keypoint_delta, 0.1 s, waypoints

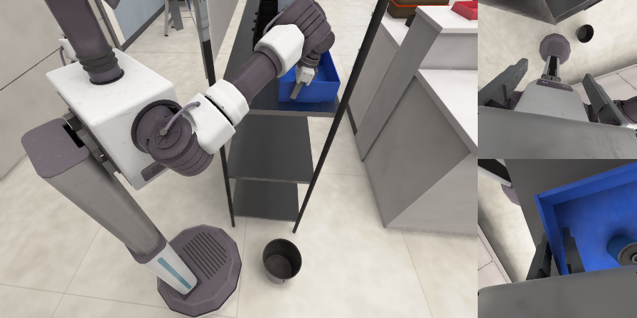R 188 522 752, -25 97 3, 11 0 99, 20. L -135 223 636, 0 100 0, 71 0 -70, 104. Camera 1718, -3 77 64, 100 4 0

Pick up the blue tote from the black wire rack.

R501499500502501521497501481 L501500501
